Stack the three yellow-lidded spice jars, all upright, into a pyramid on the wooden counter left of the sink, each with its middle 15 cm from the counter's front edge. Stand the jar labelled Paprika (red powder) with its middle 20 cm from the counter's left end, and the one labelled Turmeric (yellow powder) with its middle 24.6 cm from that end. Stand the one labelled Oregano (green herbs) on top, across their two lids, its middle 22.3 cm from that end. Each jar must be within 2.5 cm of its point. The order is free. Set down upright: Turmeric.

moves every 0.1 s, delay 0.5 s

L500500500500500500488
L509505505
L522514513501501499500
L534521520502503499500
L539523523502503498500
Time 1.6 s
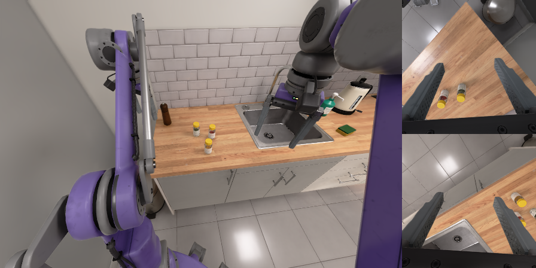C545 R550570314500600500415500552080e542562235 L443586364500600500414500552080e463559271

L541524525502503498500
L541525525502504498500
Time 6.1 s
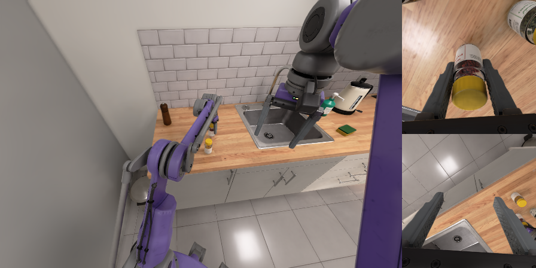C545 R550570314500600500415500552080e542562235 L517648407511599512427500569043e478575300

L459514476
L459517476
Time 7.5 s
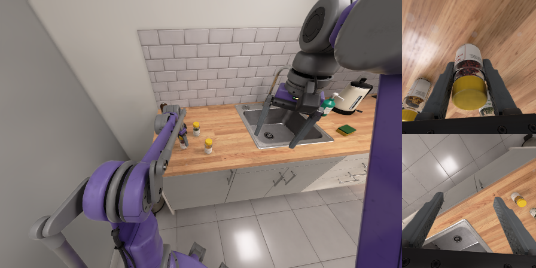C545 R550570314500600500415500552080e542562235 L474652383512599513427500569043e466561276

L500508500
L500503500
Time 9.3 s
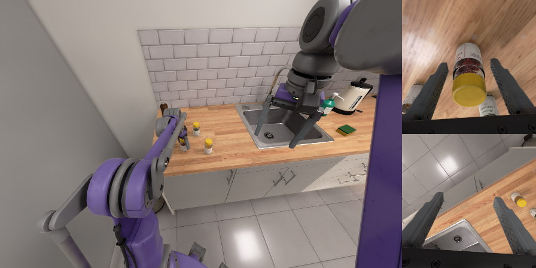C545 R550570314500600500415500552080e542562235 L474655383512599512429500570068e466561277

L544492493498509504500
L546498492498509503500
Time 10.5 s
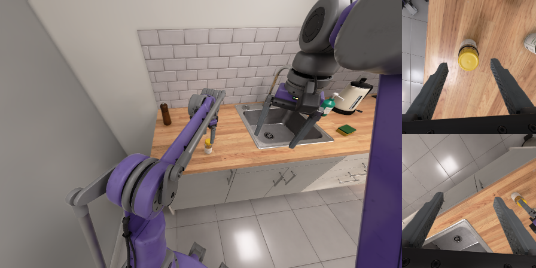C545 R550570314500600500415500552080e542562235 L510634376500600500456499590068e473562279

L500535501
L501544501
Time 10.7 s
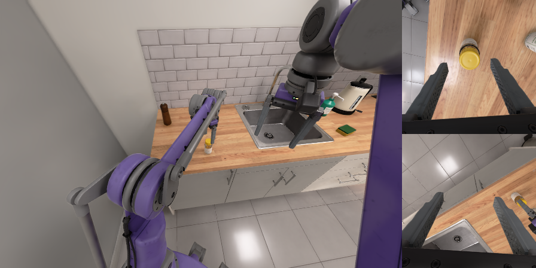C545 R550570314500600500415500552080e542562235 L510634376500600500455499590068e473562279

L501542501
L500533500
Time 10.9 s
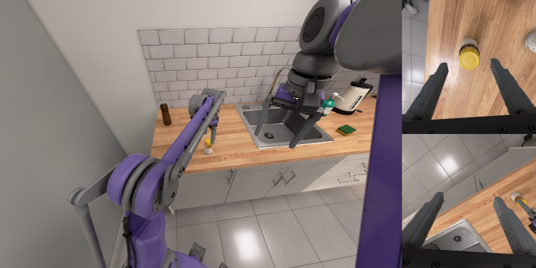C545 R550570314500600500415500552080e542562235 L510634376500600500455500590068e473562279

L500522500
L500511499
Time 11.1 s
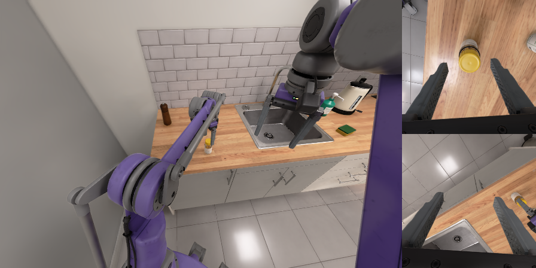C545 R550570314500600500415500552080e542562235 L510642376500600500455500590068e473563280

hold
L500500500
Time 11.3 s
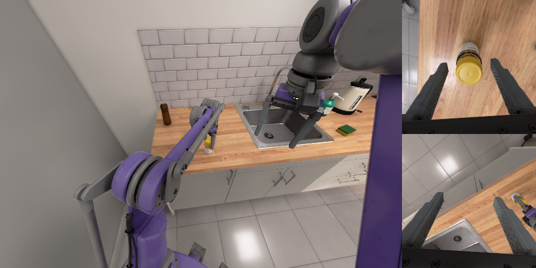C545 R550570314500600500415500552080e542562235 L510649376500600500455500590068e474563281

hold
L500500500500500500460
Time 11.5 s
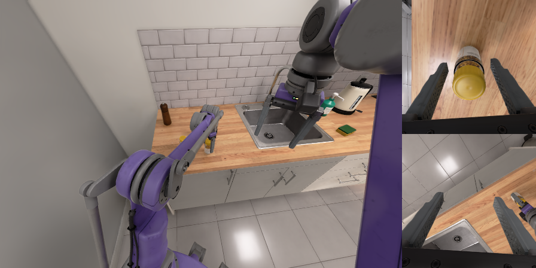C545 R550570314500600500415500552080e542562235 L510655376500600500455500590068e474564282

L500500500500500500460
L500500500500500500460
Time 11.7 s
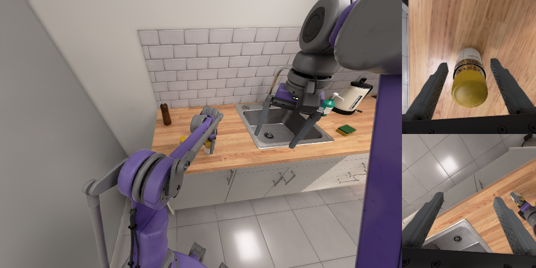C545 R550570314500600500415500552080e542562235 L510657376500600500455500590068e475564283

L500500500500500500460
L500500500500500500460
L500500500500500500490
L500498500500500500490
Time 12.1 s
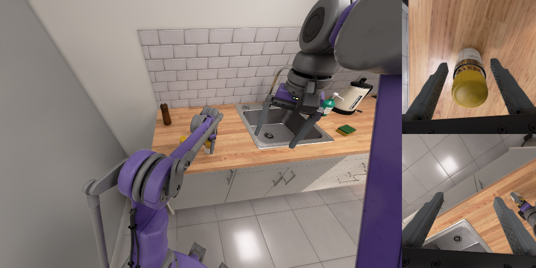C545 R550570314500600500415500552080e542562235 L510657376500600500455500590065e475564283

L498489501500500500490
L493480502
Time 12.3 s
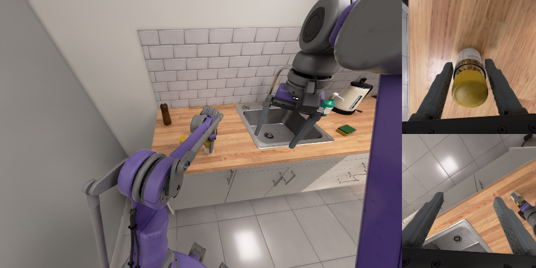C545 R550570314500600500415500552080e542562235 L510657376500600500455500590043e475564283

L481477505
L469480509
L461489512
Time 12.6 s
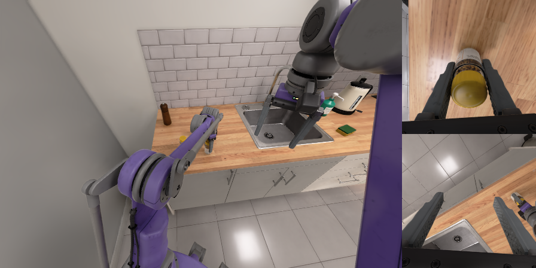C545 R550570314500600500415500552080e542562235 L510657376500600500455500590042e475564283

L460499512
L466508510
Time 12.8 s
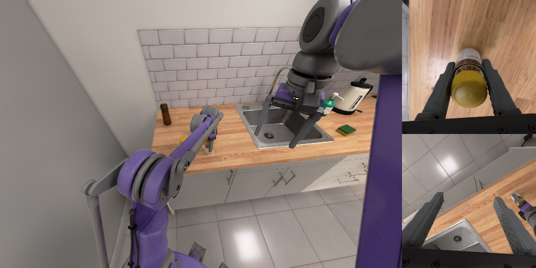C545 R550570314500600500415500552080e542562235 L510655376500600500455500590042e474564283

L474512508
L486509504
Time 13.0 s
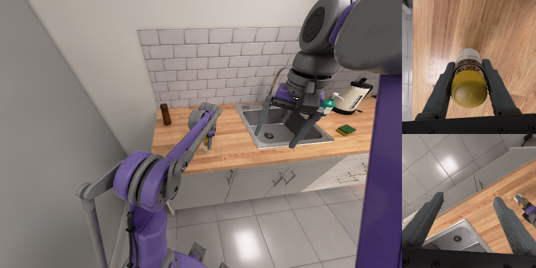C545 R550570314500600500415500552080e542562235 L504649378500600500455500590042e472563281

hold
L500500500
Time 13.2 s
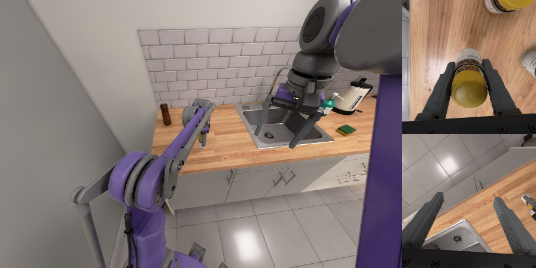C545 R550570314500600500415500552080e542562235 L496648381500600500455500590042e471563282

hold
L499501500
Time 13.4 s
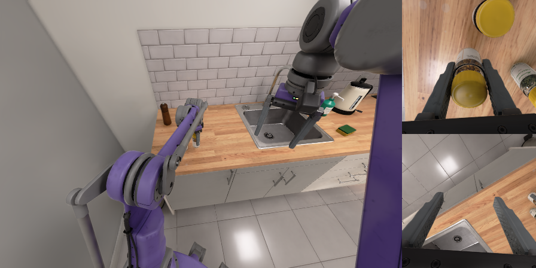C545 R550570314500600500415500552080e542562235 L489650383500600500455500590042e470564283

L496508499
L494514499
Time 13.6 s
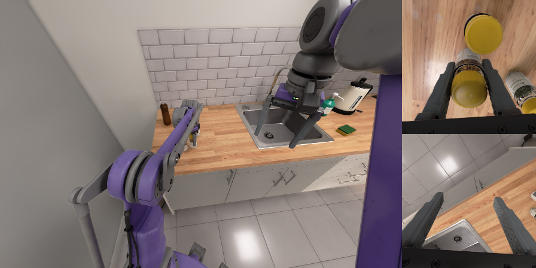C545 R550570314500600500415500552080e542562235 L487652383500600500455500590042e470564284

L496513500
L498508500
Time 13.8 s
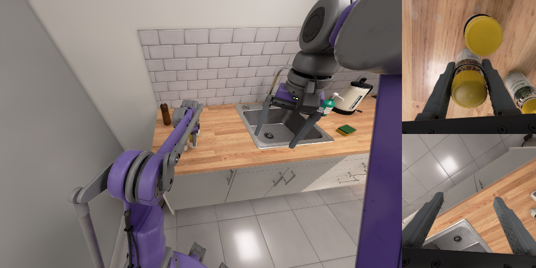C545 R550570314500600500415500552080e542562235 L487652383500600500455500590042e470564284

L500503500
hold
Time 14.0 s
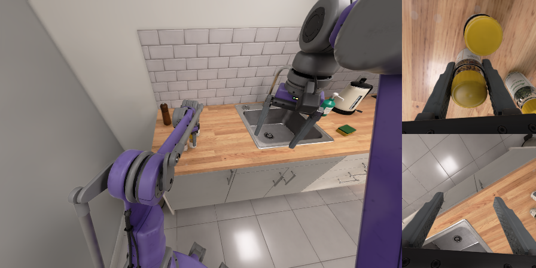C545 R550570314500600500415500552080e542562235 L487652383500600500455500590042e470564284

hold
L500501500500500500526
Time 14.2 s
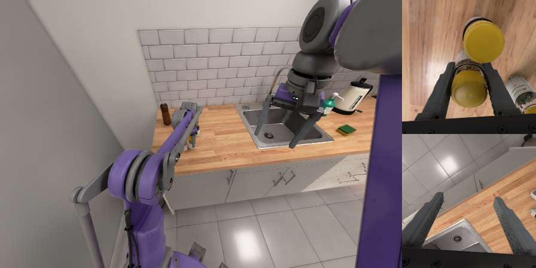C545 R550570314500600500415500552080e542562235 L485656383500600501455500590042e470564285

hold
hold
